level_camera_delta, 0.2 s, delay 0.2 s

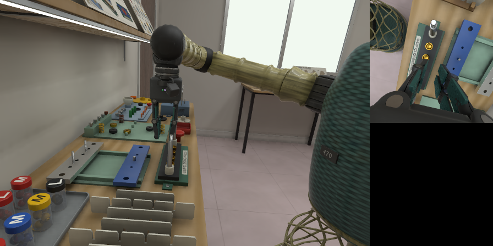R -41 211 587, 1 100 -1, -100 1 0, 27. Base. Camera 315, 2 30 95, 100 -7 0

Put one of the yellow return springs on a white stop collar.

R466495612501500498500
